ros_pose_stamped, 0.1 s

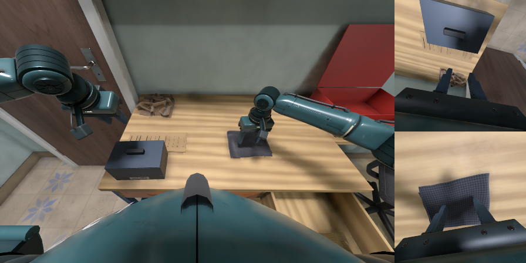R 469 -217 827, 0 0 -100, -8 100 0, 61. L 418 250 996, 40 0 -92, 0 100 0, 38. Base. Head 0 49. Camera 107 0 1295, 66 0 -75, 0 -100 0
right_pose: {position: {x: 0.4690, y: -0.2171, z: 0.8275}, orientation: {x: 0.042, y: -0.999, z: 0.000, w: 0.002}}
right_gripper: {position: 0.0610}
left_pose: {position: {x: 0.4181, y: 0.2495, z: 0.9955}, orientation: {x: -0.001, y: 0.979, z: 0.000, w: 0.202}}
left_gripper: {position: 0.0379}
base: {forward: 0.0000, left: 0.0000, turn_left: 0.000}
head: {pan: -0.001, tilt: 0.851}

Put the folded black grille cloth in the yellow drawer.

right_pose: {position: {x: 0.4731, y: -0.2222, z: 0.8252}, orientation: {x: 0.033, y: -0.999, z: 0.000, w: 0.002}}
right_gripper: {position: 0.0708}
